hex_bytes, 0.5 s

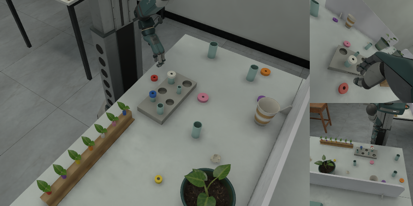R 14 812 950, 1 100 0, 46 0 -89, 20, tips 15 29 124, 24 64 125, 6 64 125. Base. Camera 938, 0 76 65, 100 0 0

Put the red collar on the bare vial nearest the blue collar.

7FC807A39800800800CA5800800800800800800800800800800800800
